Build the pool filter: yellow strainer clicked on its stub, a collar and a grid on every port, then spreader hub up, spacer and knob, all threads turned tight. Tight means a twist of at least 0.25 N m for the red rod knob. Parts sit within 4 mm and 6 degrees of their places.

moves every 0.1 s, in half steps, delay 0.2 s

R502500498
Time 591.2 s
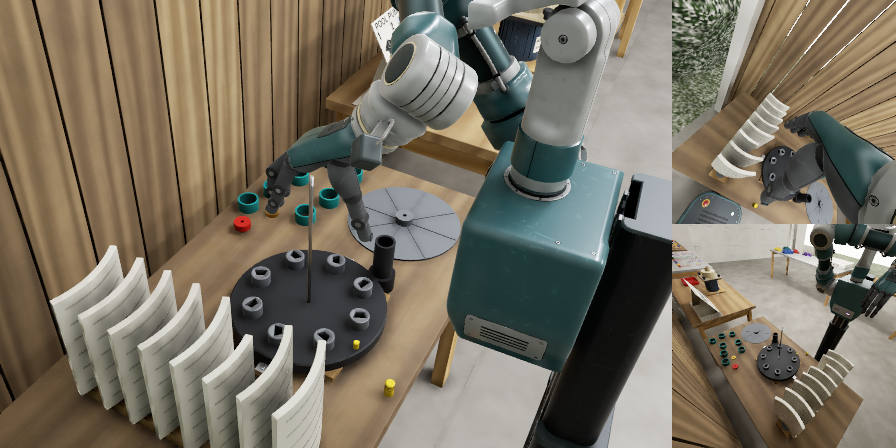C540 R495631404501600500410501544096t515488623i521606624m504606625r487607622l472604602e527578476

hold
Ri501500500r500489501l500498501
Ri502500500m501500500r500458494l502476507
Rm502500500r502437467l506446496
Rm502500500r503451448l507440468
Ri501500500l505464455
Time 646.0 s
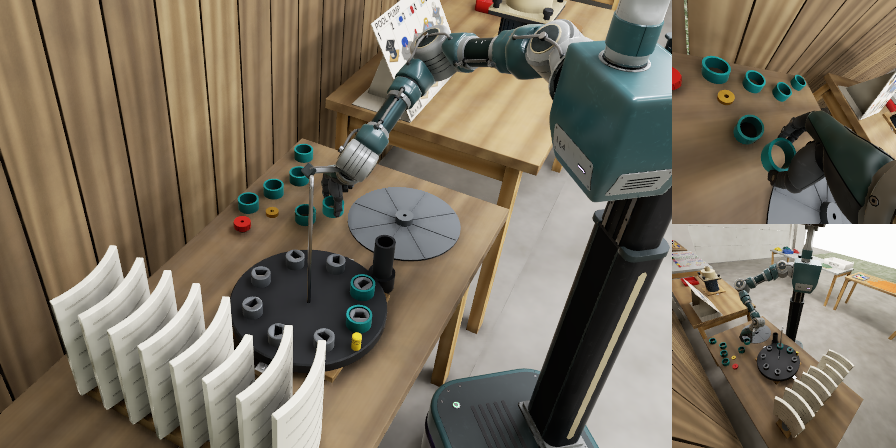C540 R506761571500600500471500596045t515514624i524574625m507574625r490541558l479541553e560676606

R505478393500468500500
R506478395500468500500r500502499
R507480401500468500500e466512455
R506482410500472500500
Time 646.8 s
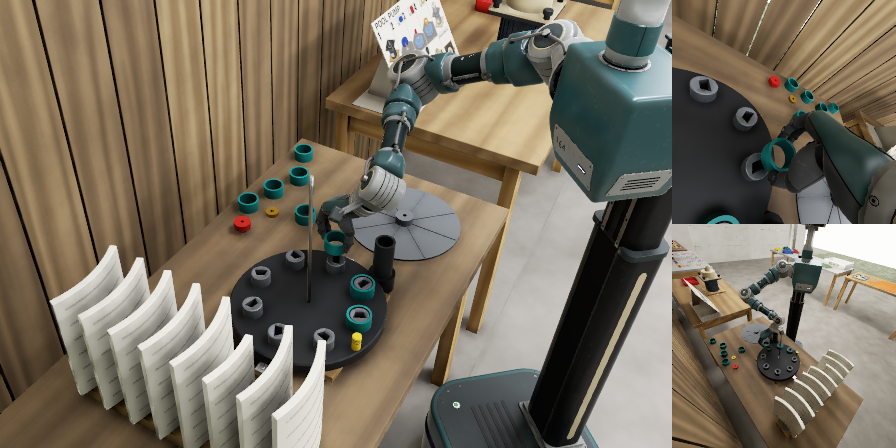C540 R507753530500600500433500574045t515514624i524574625m507574625r490543555l478542551e547684589

R502508487
R503506495
R502504498
hold
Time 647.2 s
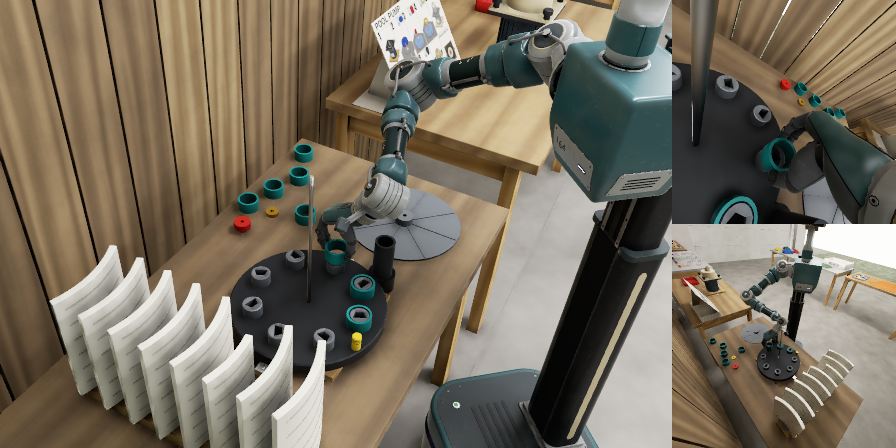C540 R507753525500600500428500569045t515514624i524574625m507574625r490543555l478542551e546686585

hold
R502498500
hold
hold
R502498500
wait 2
R502500500
hold
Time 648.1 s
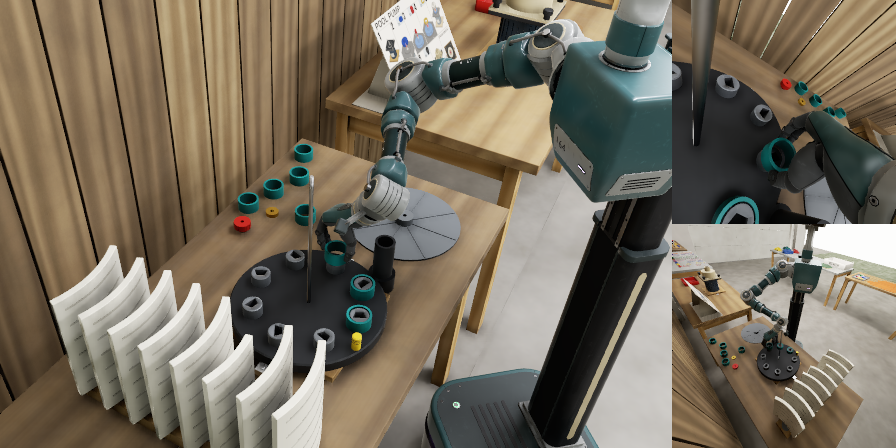C540 R507754525500600500428500570045t515514624i524574625m507574625r490543555l478542551e546686585

R502502502498500498500
R502502502
R502504500498500500500
R502506498
R502510498
R502510498
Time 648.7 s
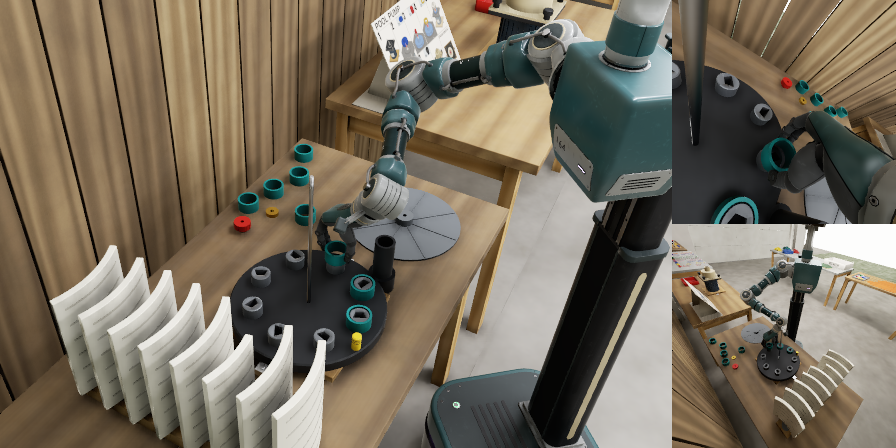C540 R507755525501600498428502570045t515514624i524574625m507574625r490543555l478542551e546686586

R502510500
R502508500
R502508500
R502510500
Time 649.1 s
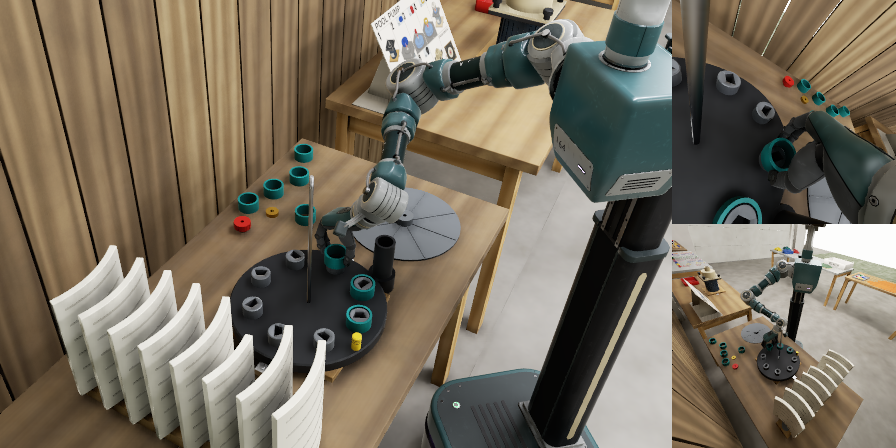C540 R507757525501600498428502569045t515514624i524574625m507574625r490543555l478542551e547687585

R502510500
R502510500
R502510498
R502510498
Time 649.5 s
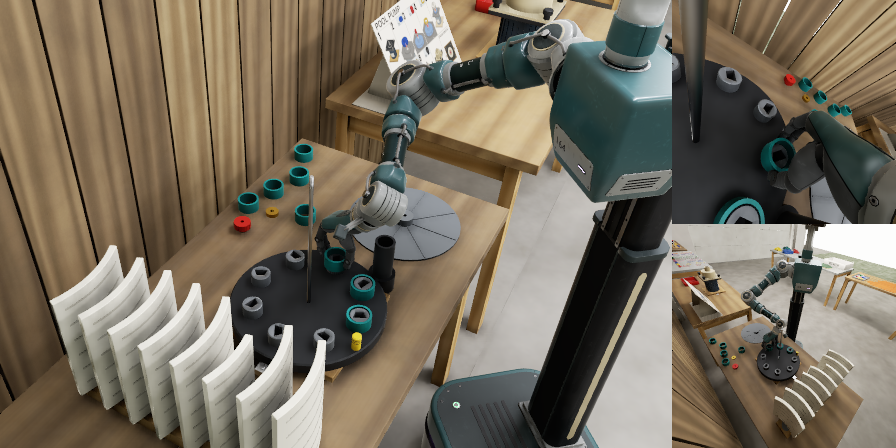C540 R507759525501600498428502569045t515514624i524574625m507574625r490543555l478542551e547688585

R502508500
R502508500
R502506500
hold
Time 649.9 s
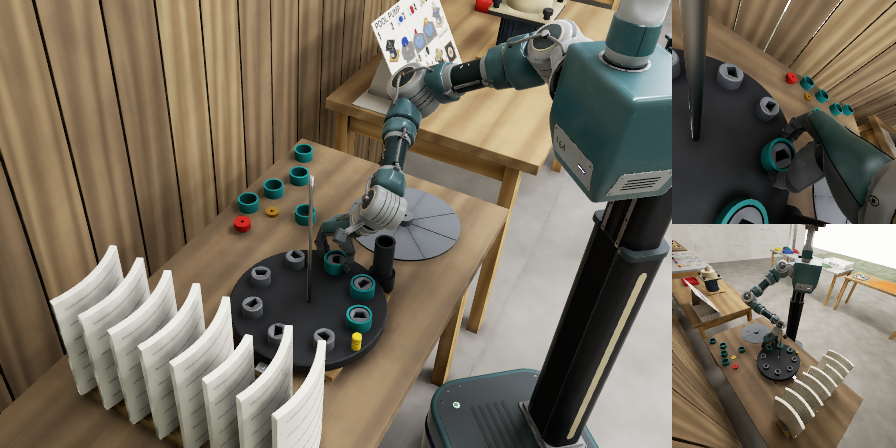C540 R507761525501600498428502569045t515514624i524574625m507574625r490543555l478542551e548689585

R502500500
hold
hold
Ri499491499m499492498
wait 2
Rt500512499i499494499m500494499
Rt500503500i500499500m500499500
Rt500499500i500501500m500501500
R502498500t500499500i500502500m500502500
R502486498t500499500i500502500m500502500
R502470500t500498500i500503500m500503500
